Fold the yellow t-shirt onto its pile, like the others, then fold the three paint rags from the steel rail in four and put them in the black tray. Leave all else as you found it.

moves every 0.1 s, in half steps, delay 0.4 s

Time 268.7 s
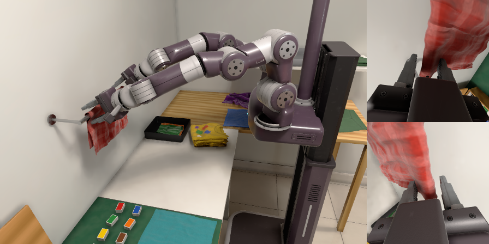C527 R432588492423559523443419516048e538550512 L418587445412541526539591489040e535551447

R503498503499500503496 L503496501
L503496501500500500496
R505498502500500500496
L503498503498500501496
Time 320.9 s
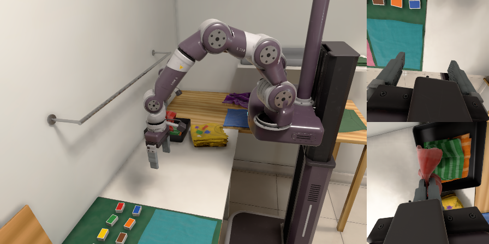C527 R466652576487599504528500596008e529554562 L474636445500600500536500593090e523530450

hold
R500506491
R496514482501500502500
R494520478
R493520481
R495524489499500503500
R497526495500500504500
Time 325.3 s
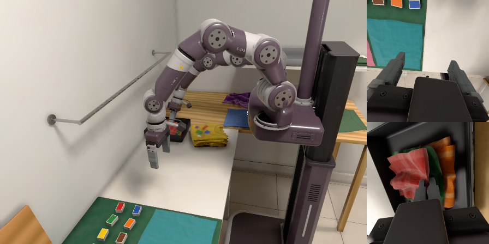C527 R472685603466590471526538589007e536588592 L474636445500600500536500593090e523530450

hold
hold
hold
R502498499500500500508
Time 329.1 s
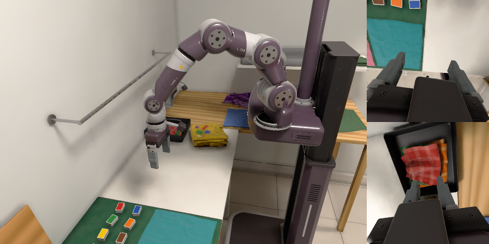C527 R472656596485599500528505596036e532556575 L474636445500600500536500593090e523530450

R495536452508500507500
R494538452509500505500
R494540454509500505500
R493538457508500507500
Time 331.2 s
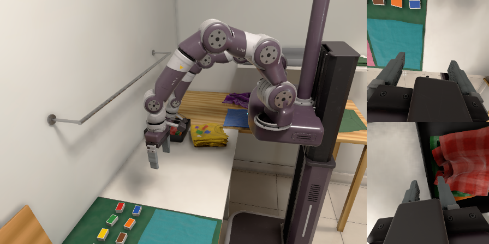C527 R466685569472595514528494596039e525575556 L474636445500600500536500593090e523530450

R504516500
R503508501
hold
hold
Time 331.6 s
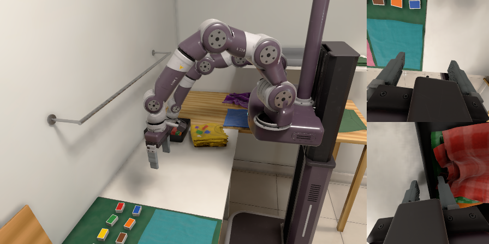C527 R466692569472595514528495596039e525582556 L474636445500600500536500593090e523530450

hold
R506502499
R512500497
R516500497
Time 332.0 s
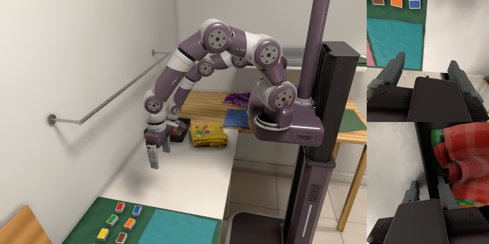C527 R466693569472595514528494596039e525583556 L474636444500600500536500593090e523530450

R520500495
R522500494
R522502494
R522502494
R520500495
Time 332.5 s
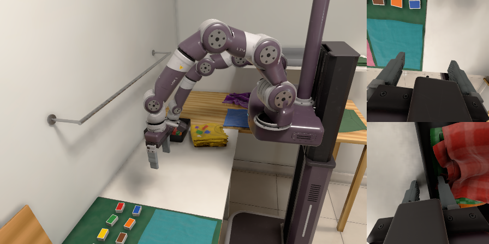C527 R468693568472595514528494596039e525582556 L473636445500600500536500593090e523530450

R518500496
R514500498
R510490498
R506478499
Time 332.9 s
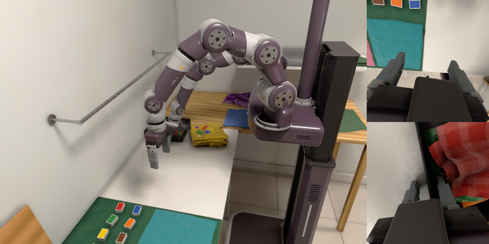C527 R471693567471595514528494596039e526580555 L474636444500600500536500593090e523530450

R503466501
R503456501
R504450500
R504452498
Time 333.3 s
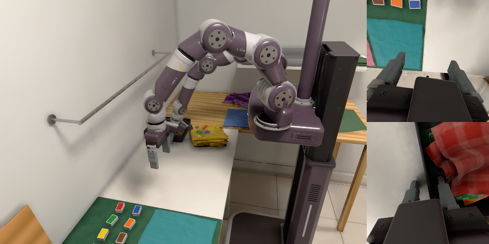C527 R473692567472595514528494596039e527578555 L473636445500600500536500593090e523530450

R502470499
R503490501
hold
R503498501
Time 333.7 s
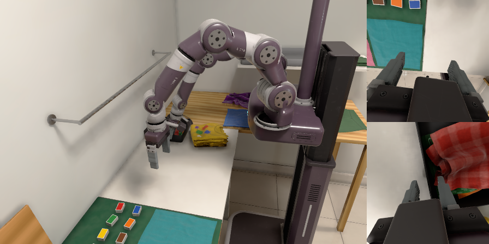C527 R473683567471595514528495596039e528568555 L474636445500600500536500593090e523530450

hold
R494496501
R486496502
R481498502501500502500
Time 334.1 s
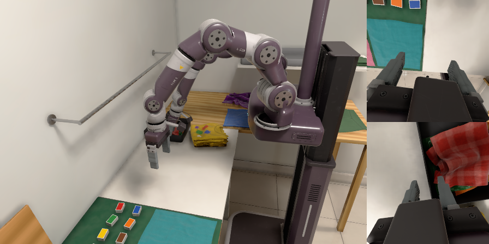C527 R473680567472595514528495596039e528567555 L473636445500600500536500593090e523530450

R477496502
R473496504500500504500
R471498504
R470500507502498504500
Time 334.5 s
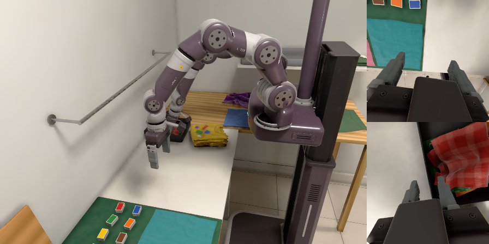C527 R471680567472595514528494596039e527568555 L474636444500600500536500593090e523530450

R468502508
R471510509
R475518507
R485524505
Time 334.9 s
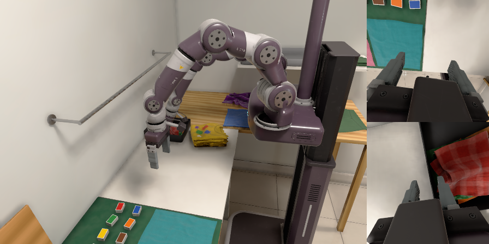C527 R465680568470594514528495596039e525572555 L474636445500600500536500593090e523530450

R495526504
R499526503
R501528502
R503528501
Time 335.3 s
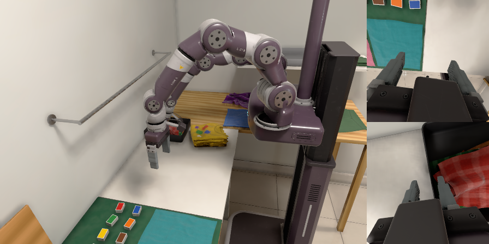C527 R458683569469594514528494596039e524579556 L473636445500600500536500593090e523530450

R503522501
R502512499
hold
hold
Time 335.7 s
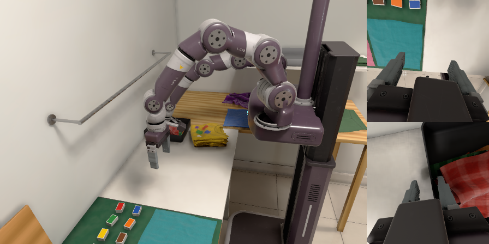C527 R458689570469594514528494596039e524586556 L474636445500600500536500593090e523530450

hold
R499496503
R495496504
R494498507499500503500
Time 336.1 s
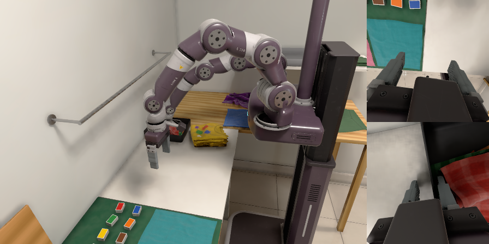C527 R458692569469594514528494596039e524588556 L474636444500600500536500593090e523530450

R494500507
R493498508501500502500
R492496506
R492496506501500502500
R496498506
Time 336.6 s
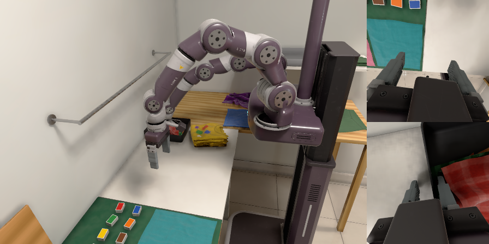C527 R456692570468594514528495596039e524589557 L473636445500600500536500593090e523530450

hold
R501498502
hold
hold
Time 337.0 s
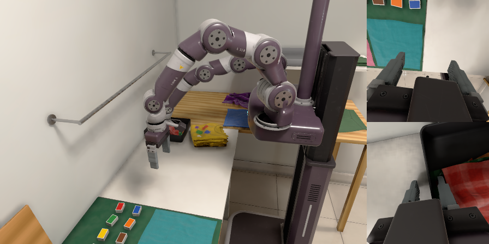C527 R454692572467593515528495596039e524591557 L474636445500600500536500593090e523530450

R499498503502500504500
R495500504
R494500507500500504500
R493498508500500504500
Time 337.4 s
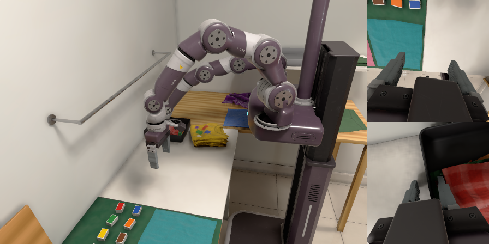C527 R454692572467593515528495596039e524591557 L474636445500600500536500593090e523530450

R491498509
R489498509502500504500
R491500509
R493498508
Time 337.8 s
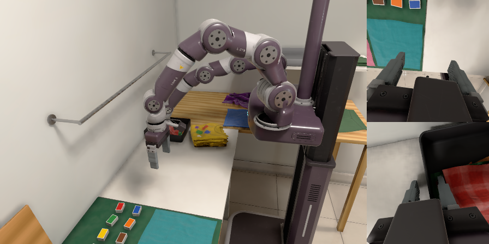C527 R453692573465592515528495596039e525593558 L474636444500600500536500593090e523530450

R498498505499500503500
hold
hold
hold
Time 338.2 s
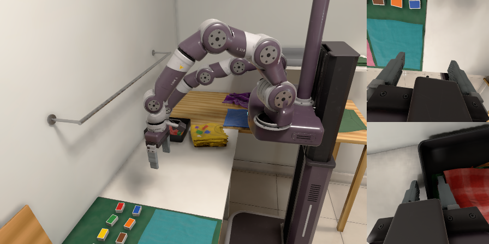C527 R450692575463592516528494596039e525596558 L474636445500600500536500593090e523530450

R498496501501500502500
R496494502
R495494504502500504500
R494496505502500504500
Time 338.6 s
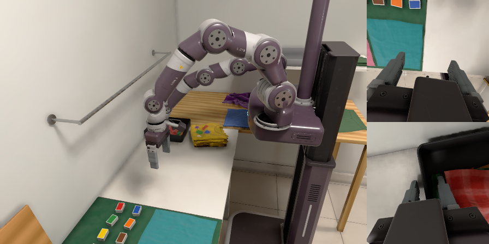C527 R450692575462591516528495596039e525596559 L474636445500600500536500593090e523530450

R492498506501500506500
R493498503
R497498503
R501498502501500502500
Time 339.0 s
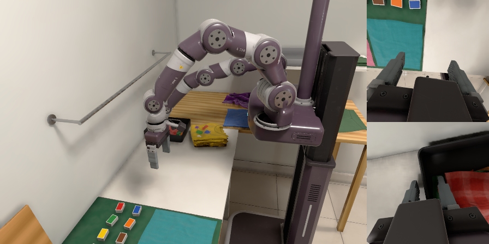C527 R448692576461590517528494596039e525596559 L474636445500600500536500593090e523530450

hold
hold
hold
R502488499
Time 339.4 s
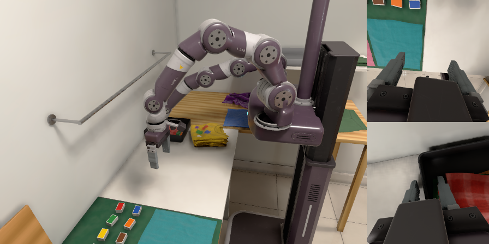C527 R447692577459590517528495596039e525598559 L474636445500600500536500593090e523530450

R502476499
R502462499
R504452498499500498504
R514450496497500495500
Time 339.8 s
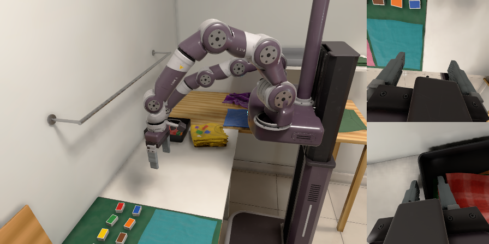C527 R446691576458589517528495596039e525597559 L474636445500600500536500593090e523530450

R522450494496500491503
R527448496495500489500
R532444498494500487503
R535440499493502485500
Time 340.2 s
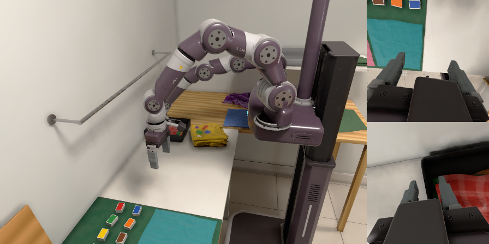C527 R447682576460590516528495596043e524586559 L474636445500600500536500593090e523530450

R538438500492502484504
R543442502492500484500
R545444506492500484503
R544446510492500482500
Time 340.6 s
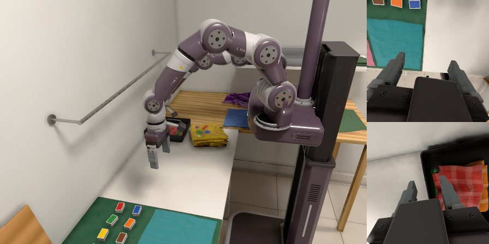C527 R453671575467594513528497596050e525572560 L474636445500600500536500593090e523530450

R543452513492500484503
R541458512493500485500
R536466512494500487500
R523480507
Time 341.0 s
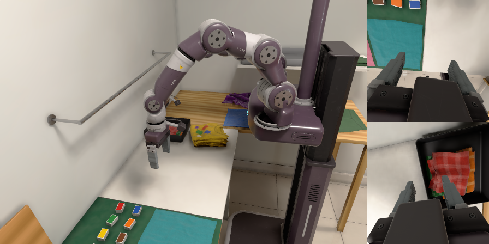C527 R462659576478597508528498596057e528559562 L474636444500600500536500593090e523530450

hold
hold
hold
hold
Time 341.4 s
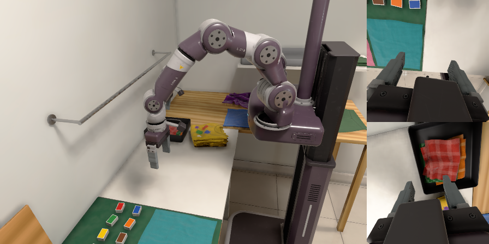C527 R469652579486599504528500596060e530552564 L474636445500600500536500593090e523530450

R515490504499500498505
R528480509498500496510
R541474512498500496500
R550470512498500496504
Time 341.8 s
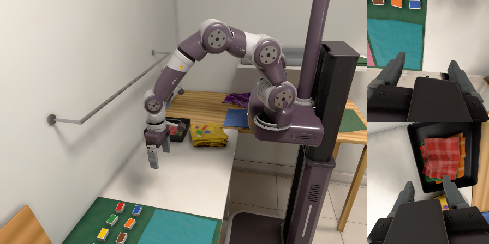C527 R469652578486599504528500596060e530553564 L473636445500600500536500593090e523530450

R555464514497500495500
R558460517498500492505
R563460517498500492500
R565460516498500492504
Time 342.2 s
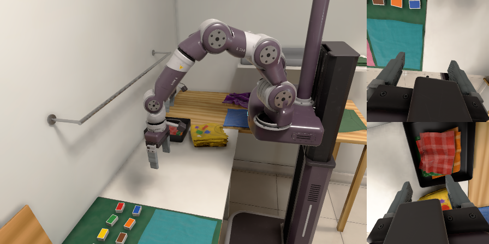C527 R476647581489599503528500596073e534545566 L474636445500600500536500593090e523530450

R563460517498502492500
R561460518497500493505
R558464515497500493500
R552468513499500494505
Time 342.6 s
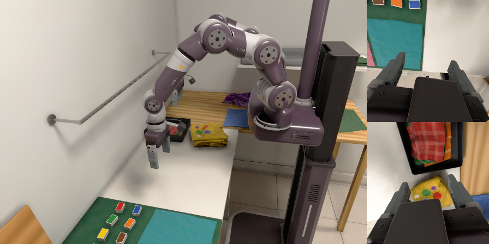C527 R489639584494600502528500596082e542535567 L474636445500600500536500593090e523530450

R543472513499500494500
R535478508
R520488506
R508494503
